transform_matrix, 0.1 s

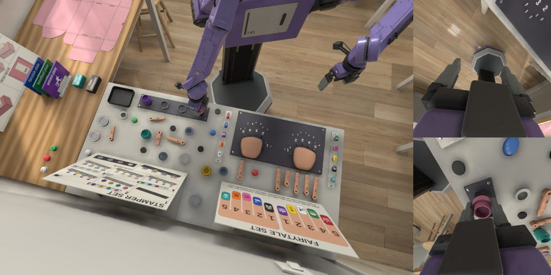R 372 -323 50, 0 0 -100, 87 -49 0, 42. L 399 228 165, 0 0 -100, 13 -99 0, 94. Base. Camera 793 -324 984, -29 2 -96, 14 99 -3
right matrix: 0.490 0.871 -0.003 0.372 0.871 -0.490 0.005 -0.323 0.003 -0.005 -1.000 0.050; gripper: 0.042
left matrix: 0.991 0.131 0.002 0.399 0.131 -0.991 -0.004 0.228 0.002 0.005 -1.000 0.165; gripper: 0.094
base: 0.000 0.000 0.000

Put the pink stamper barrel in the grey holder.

right matrix: 0.491 0.871 -0.001 0.373 0.871 -0.491 0.004 -0.323 0.003 -0.003 -1.000 0.035; gripper: 0.032
left matrix: 0.991 0.131 0.002 0.400 0.131 -0.991 -0.004 0.228 0.001 0.004 -1.000 0.165
